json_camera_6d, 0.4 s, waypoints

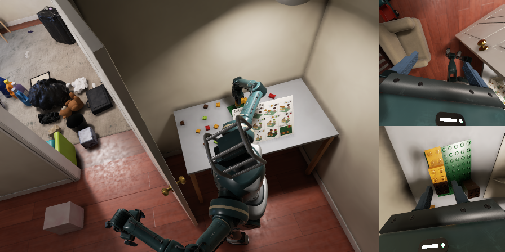R 378 -202 1936, 15 56 82, 33 75 -57, 47. L -227 465 1106, 15 55 82, 20 -83 52, 110. Base. Camera 1625, -14 -55 -82
{"right": {"position": [0.378, -0.202, 1.936], "rotation": [0.932, -0.355, 0.072, 0.331, 0.752, -0.571], "gripper": 0.047}, "left": {"position": [-0.227, 0.465, 1.106], "rotation": [-0.969, -0.090, 0.230, 0.200, -0.832, 0.518], "gripper": 0.110}, "base": [0.000, 0.000, 0.000]}

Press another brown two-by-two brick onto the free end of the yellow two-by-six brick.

{"right": {"position": [0.374, -0.210, 1.922], "rotation": [0.929, -0.362, 0.076, 0.340, 0.753, -0.563], "gripper": 0.047}, "left": {"position": [-0.227, 0.465, 1.107], "rotation": [-0.969, -0.090, 0.230, 0.200, -0.832, 0.518], "gripper": 0.110}, "base": [0.000, 0.000, 0.000]}
